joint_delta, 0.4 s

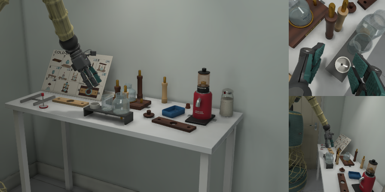R joints 145 6 30 120 98 45 122, 692 -79 159, 42 -27 -87, -55 -84 -1, 58. Torso joints 510. Camera 123 -1739 631, 43 85 -30, 89 -45 0

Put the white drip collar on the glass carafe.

R482475478518502505612500
